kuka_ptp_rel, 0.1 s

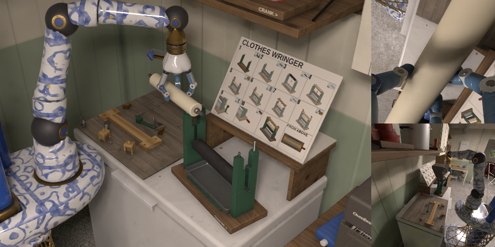R joints -25 16 -66 91 15 83 -34, 417 -196 350, 0 1 -100, 99 -14 0, 44, tips 0 -37 147, 21 17 144, -20 18 144. Torso joints 574. Base. Camera -438 -1190 1121, 55 62 -56, 74 -67 -1

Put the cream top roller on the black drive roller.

PTP_REL {A1 7.75, A2 4.32, A3 2.05, A4 -6.61, A5 3.29, A6 3.46, A7 -3.25}
GRIP(29.8)
